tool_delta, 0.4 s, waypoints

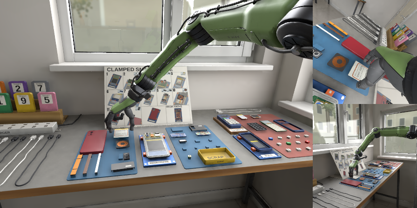R -140 341 682, 0 100 0, -99 0 -17, 69, tips 15 5 125, 24 89 125, 6 88 125, -10 40 66. Base. Camera 375, 1 32 95, 100 -2 0

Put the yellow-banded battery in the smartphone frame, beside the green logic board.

R500501517499500499500t500500500i500500499m500500500r500500500 B500500500
